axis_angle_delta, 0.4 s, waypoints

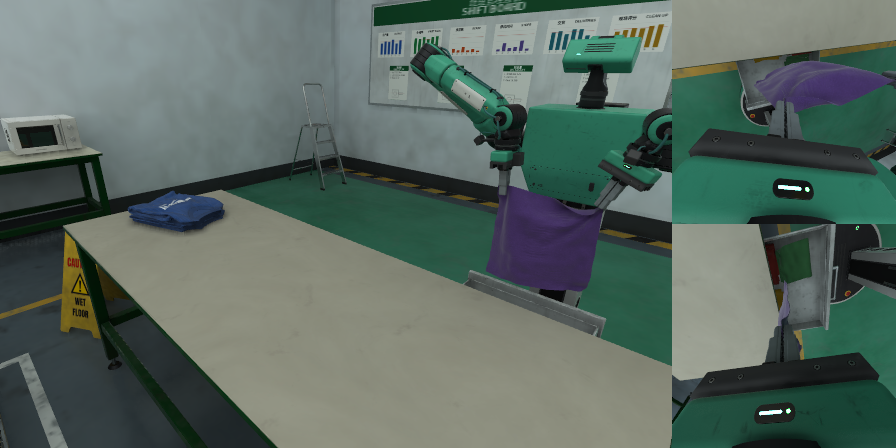R 430 -96 1130, 0 10 -100, -100 2 0, 2. L 435 150 1151, -1 -35 -93, -27 -90 34, 2. Base. Camera 1565 293 1459, -68 -64 -37, -69 73 0

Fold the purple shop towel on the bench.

right position: -0.2 -0.3 1.0; rotation: -1.00 0.10 0.00 5.6; gripper: 0.3
left position: -0.8 0.5 -1.1; rotation: -0.62 -0.08 -0.78 1.9; gripper: 0.0
base: 0.0 0.0 0.0
